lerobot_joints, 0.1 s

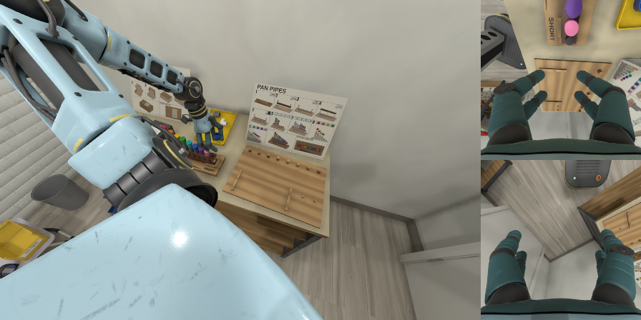R joints -12 123 35 119 128 -90 -47, 364 -262 406, 0 0 -100, 0 100 0, 112, tips 19 -66 131, 19 66 131, -19 66 131, -19 -66 131. L joints 19 132 -59 122 -44 40 11, 282 466 197, 15 -21 -97, 84 55 1, 45, tips 18 30 131, 19 -31 131, -19 -30 131, -19 30 131. Torso joints 726. Base. Head 52 53. Camera 97 60 659, 37 48 -80, 79 -61 0
{"right_j1.pos": -12.2, "right_j2.pos": 123.5, "right_j3.pos": 35.4, "right_j4.pos": 119.4, "right_j5.pos": 128.1, "right_j6.pos": -89.9, "right_j7.pos": -46.6, "right_grip.pos": 100, "right_thumb_x.pos": 18.6, "right_thumb_y.pos": -65.9, "right_thumb_z.pos": 131.2, "right_index_x.pos": 18.6, "right_index_y.pos": 65.7, "right_index_z.pos": 131.2, "right_middle_x.pos": -18.6, "right_middle_y.pos": 65.7, "right_middle_z.pos": 131.2, "right_ring_x.pos": -18.6, "right_ring_y.pos": -65.7, "right_ring_z.pos": 131.2, "left_j1.pos": 19.3, "left_j2.pos": 132.0, "left_j3.pos": -59.3, "left_j4.pos": 122.0, "left_j5.pos": -44.2, "left_j6.pos": 40.2, "left_j7.pos": 10.6, "left_grip.pos": 41, "left_thumb_x.pos": 18.0, "left_thumb_y.pos": 30.4, "left_thumb_z.pos": 131.1, "left_index_x.pos": 18.6, "left_index_y.pos": -31.2, "left_index_z.pos": 131.2, "left_middle_x.pos": -18.6, "left_middle_y.pos": -30.2, "left_middle_z.pos": 130.6, "left_ring_x.pos": -18.6, "left_ring_y.pos": 30.3, "left_ring_z.pos": 130.6, "t1.pos": 726.2, "forward.pos": 0.0, "left.pos": 0.0, "turn_left.pos": 0.0, "pan.pos": 52.2, "tilt.pos": 52.7}

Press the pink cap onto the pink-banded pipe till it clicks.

{"right_j1.pos": -12.3, "right_j2.pos": 123.6, "right_j3.pos": 35.4, "right_j4.pos": 119.3, "right_j5.pos": 128.2, "right_j6.pos": -89.8, "right_j7.pos": -46.6, "right_grip.pos": 100, "right_thumb_x.pos": 18.6, "right_thumb_y.pos": -65.8, "right_thumb_z.pos": 131.2, "right_index_x.pos": 18.6, "right_index_y.pos": 65.7, "right_index_z.pos": 131.2, "right_middle_x.pos": -18.6, "right_middle_y.pos": 65.7, "right_middle_z.pos": 131.2, "right_ring_x.pos": -18.6, "right_ring_y.pos": -65.7, "right_ring_z.pos": 131.2, "left_j1.pos": 18.7, "left_j2.pos": 135.1, "left_j3.pos": -55.0, "left_j4.pos": 127.5, "left_j5.pos": -43.8, "left_j6.pos": 39.7, "left_j7.pos": 15.5, "left_grip.pos": 40, "left_thumb_x.pos": 18.1, "left_thumb_y.pos": 30.3, "left_thumb_z.pos": 131.1, "left_index_x.pos": 18.6, "left_index_y.pos": -30.9, "left_index_z.pos": 131.1, "left_middle_x.pos": -18.6, "left_middle_y.pos": -30.4, "left_middle_z.pos": 130.5, "left_ring_x.pos": -18.6, "left_ring_y.pos": 30.5, "left_ring_z.pos": 131.5, "t1.pos": 726.1, "forward.pos": -0.1, "left.pos": 0.0, "turn_left.pos": 0.0, "pan.pos": 52.1, "tilt.pos": 52.7}
